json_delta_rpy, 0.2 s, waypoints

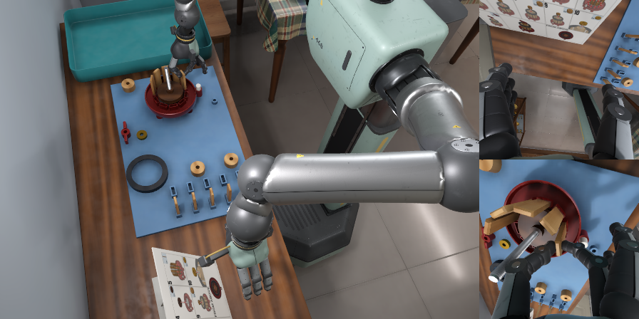R 429 -366 138, 16 3 -99, -97 -17 -16, 3, tips 0 -11 145, 23 78 145, 0 10 146, -23 77 145. L 532 358 347, 0 0 -100, 0 -100 0, 126, tips 0 76 145, 23 -74 147, 0 -74 147, -23 -74 147. Base. Camera 664 555 1183, -23 -44 -87, -91 40 4

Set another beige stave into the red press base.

{"right": {"position": {"x": 0.2, "y": 0.1, "z": -0.5}, "rotation": {"roll": 0.0, "pitch": -0.1, "yaw": 0.0}, "grip": 0.00, "thumb": {"thumb_x": 0.0, "thumb_y": 6.0, "thumb_z": -2.0}, "index": {"index_x": 0.0, "index_y": 0.3, "index_z": -0.3}, "middle": {"middle_x": 0.0, "middle_y": -10.0, "middle_z": -4.0}, "ring": {"ring_x": 0.0, "ring_y": 0.1, "ring_z": -0.1}}, "left": {"position": {"x": 0.3, "y": 0.2, "z": -0.3}}}
